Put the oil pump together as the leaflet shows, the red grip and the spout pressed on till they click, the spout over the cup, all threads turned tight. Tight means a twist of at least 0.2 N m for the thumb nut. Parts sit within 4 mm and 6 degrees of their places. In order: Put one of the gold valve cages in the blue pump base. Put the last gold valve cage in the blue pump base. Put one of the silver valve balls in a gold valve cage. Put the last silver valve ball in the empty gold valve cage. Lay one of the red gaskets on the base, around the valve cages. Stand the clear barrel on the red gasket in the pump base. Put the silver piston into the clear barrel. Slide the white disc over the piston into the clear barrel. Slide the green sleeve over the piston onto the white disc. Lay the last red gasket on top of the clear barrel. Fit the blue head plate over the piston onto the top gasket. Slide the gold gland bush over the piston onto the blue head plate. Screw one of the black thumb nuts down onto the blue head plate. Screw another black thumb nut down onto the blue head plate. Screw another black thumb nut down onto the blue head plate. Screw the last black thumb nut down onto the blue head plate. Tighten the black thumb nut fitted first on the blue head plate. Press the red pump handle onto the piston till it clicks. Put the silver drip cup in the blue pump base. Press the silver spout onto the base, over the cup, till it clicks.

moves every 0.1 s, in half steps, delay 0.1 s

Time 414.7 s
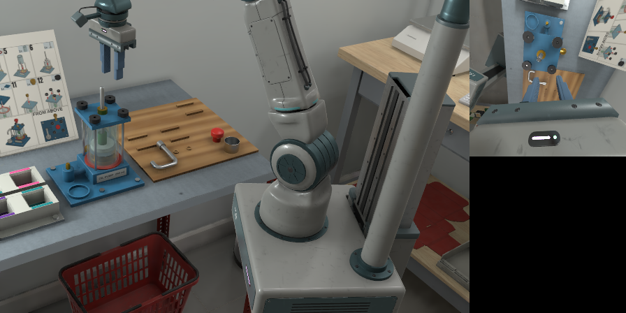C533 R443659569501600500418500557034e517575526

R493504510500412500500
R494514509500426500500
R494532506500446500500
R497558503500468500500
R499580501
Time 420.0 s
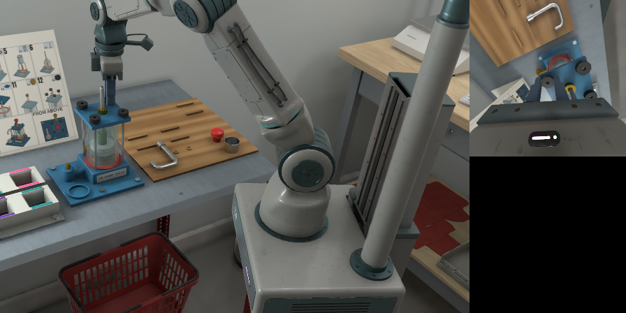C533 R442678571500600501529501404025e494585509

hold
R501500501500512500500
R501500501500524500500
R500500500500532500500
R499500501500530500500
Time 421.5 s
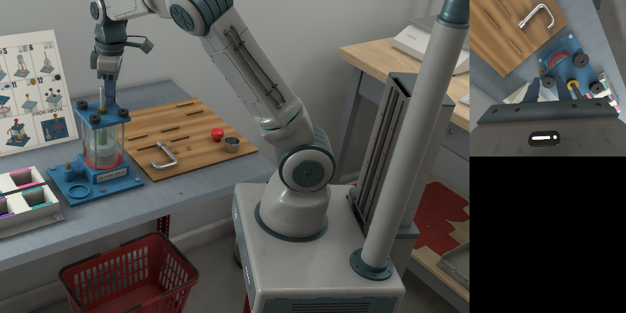C533 R442677572501600500506500400033e493587508

R501460501
R507454504
R524466512
R548494525
R573526540
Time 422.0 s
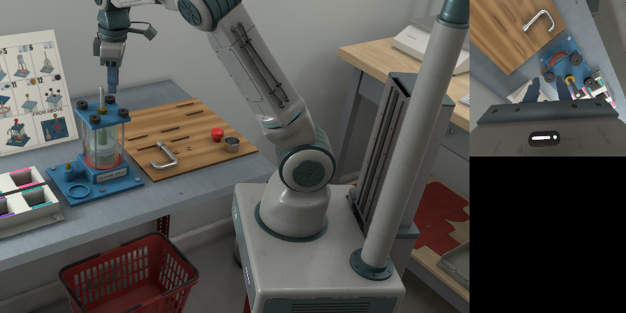C533 R445669573501600500506500400033e496584507

R591546553
R601556557500500500516
R605558558
R605558558
R605558558
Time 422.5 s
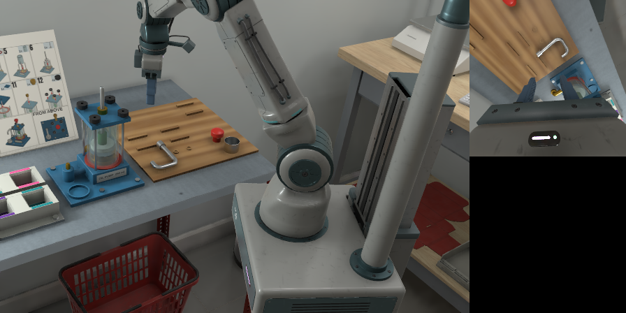C533 R466680585501600500506500400049e501581514

R604558557
R604558557
R603558558
R603558558
R595556554
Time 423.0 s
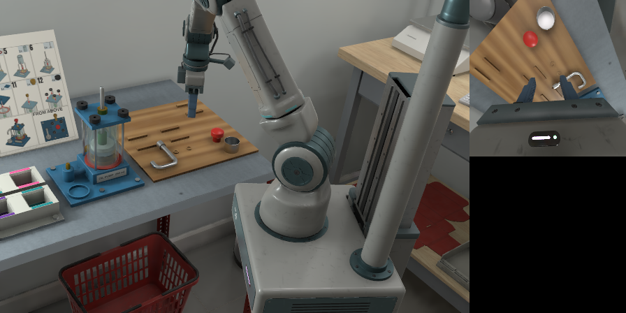C533 R494696600501600500507500400049e503584529

R584554546
R563546533
R538534521
R518520510
hold
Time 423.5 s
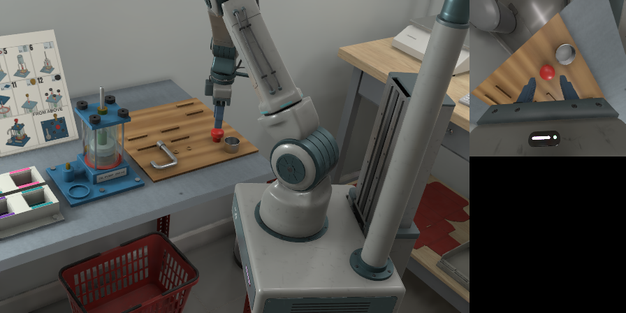C533 R511707609501600500507499400049e505589544

hold
hold
R500500500
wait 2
R500512500
R501526499
R501540499
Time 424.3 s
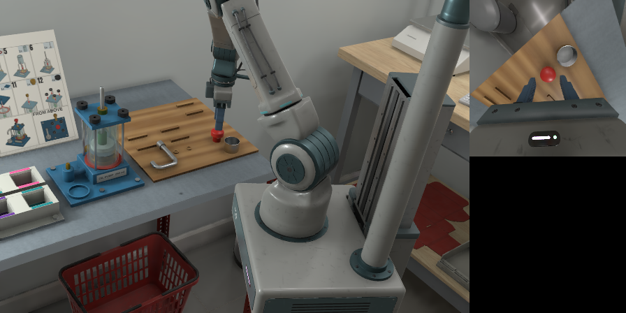C533 R511709609501600500507500400049e505590545

R501544499
R500536500
R501524501
hold
hold
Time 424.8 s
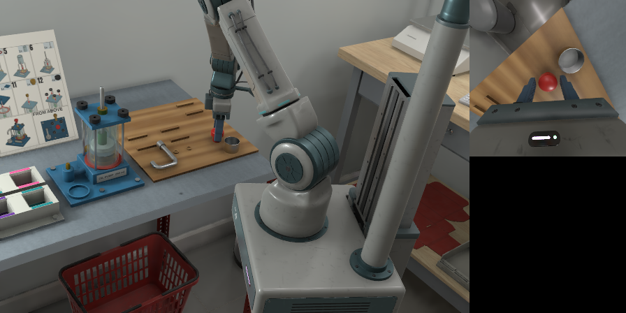C533 R511718609501600500507499400049e503594550

hold
R500500500500500500477
hold
hold
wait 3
R500482500
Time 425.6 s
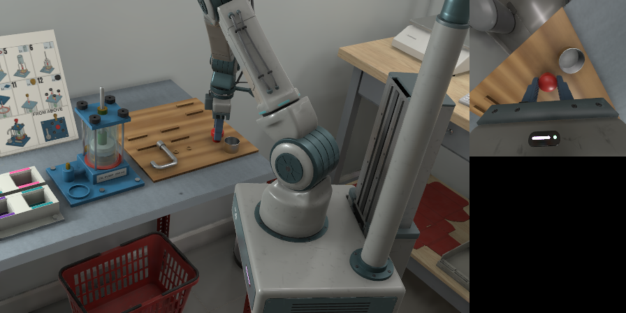C533 R511718609501600500507500400036e503594550

R497462497
R480436486
R460420469
R436412454
R420412442
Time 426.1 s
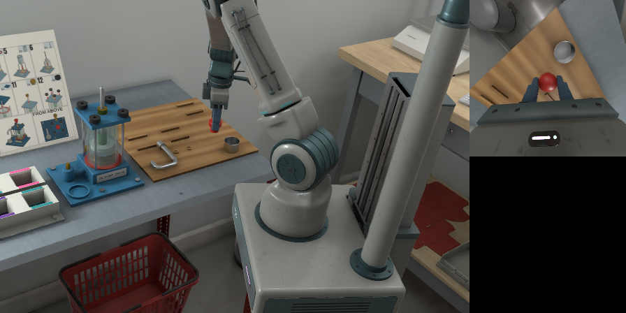C533 R508707607500600500507500400035e504589542

R409414436
R407416435
R409416436
R409416436
R410414437
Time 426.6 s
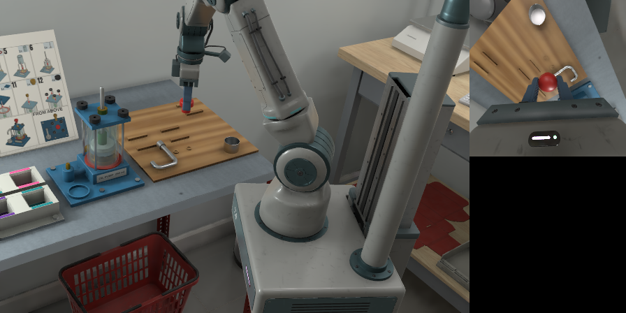C533 R488687593501600500507500400035e506579520

R410414435
R410414435
R409416436
R409416436
R409416436
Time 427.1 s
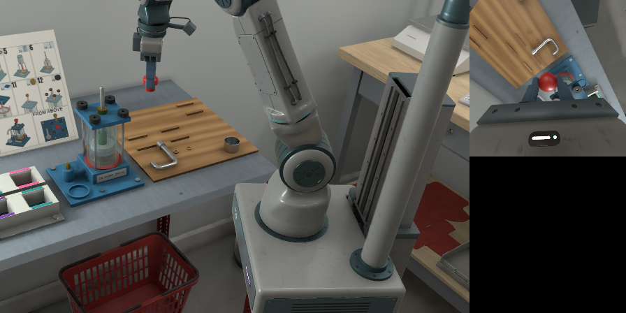C533 R463663576501600501506501400035e510575507

R414420439
R423430444
R437462455
R454494467
R474520483
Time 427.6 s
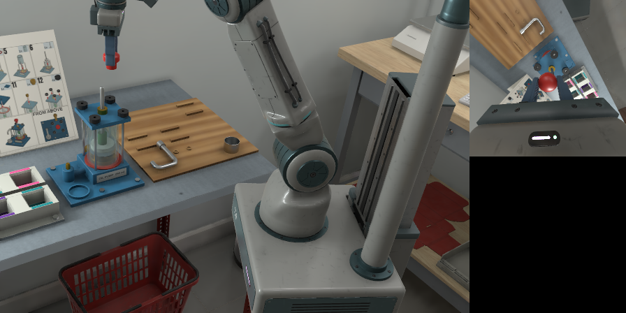C533 R443646561501600501506501400035e507577502

R490528493
R499520499
R500508500
hold
hold
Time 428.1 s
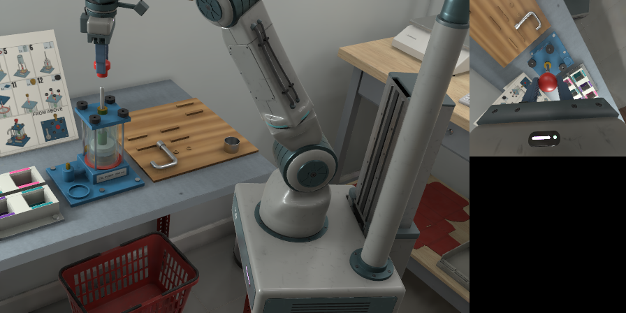C533 R439650559501600500506500400035e504578501

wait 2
R500514500
R500530500
R500538500
R500534500
R500530500
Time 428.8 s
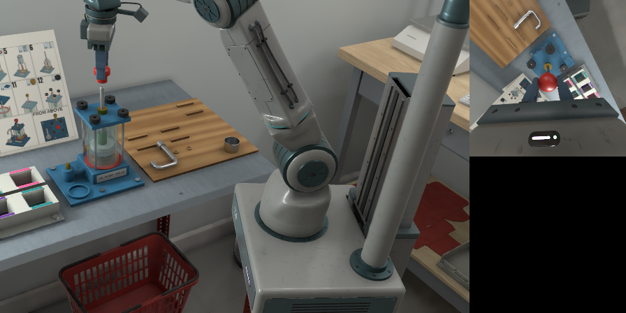C533 R439655559501600500506500400035e503579500

R500526500
R500526500
R500528500
R503528500
R501532501500500500500
